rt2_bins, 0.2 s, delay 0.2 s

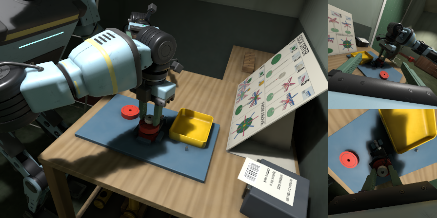R 575 -44 917, 0 -1 -100, 98 -18 0, 35. L 459 168 1031, 60 -80 -7, -78 -60 15, 110. Camera 774 -502 1317, -27 76 -59, 91 40 10

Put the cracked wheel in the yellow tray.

0 128 128 128 128 128 128 255 128 128 128 128 128 128 0
